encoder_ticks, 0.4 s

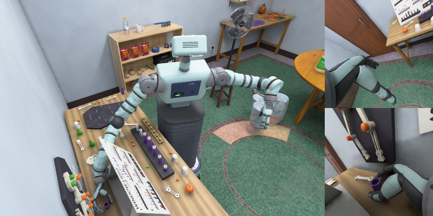R joints 24 48 -3 56 118 -22 12, 619 -520 16, 69 59 -41, 65 -76 0, 35, tips 13 15 104, 20 64 105, 5 63 105. L joints 17 76 21 124 117 -101 43, 419 349 251, 0 0 -100, -91 42 0, 81, tips 13 10 103, 18 -89 104, 3 -90 105. Torso joints 210. Base. Camera 1024 -296 957, -75 12 -65, 17 99 -2
2322,2598,2017,2682,3396,1801,2179,35,13,15,104,20,64,105,5,63,105,2236,2915,2287,3461,3379,894,2536,81,13,10,103,18,-89,104,3,-90,105,210,0,0,2048

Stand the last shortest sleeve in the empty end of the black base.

2318,2598,2022,2682,3399,1796,2177,24,13,21,104,20,56,105,5,57,105,2236,2915,2287,3461,3379,894,2536,81,13,10,103,18,-89,104,3,-90,105,210,0,0,2048
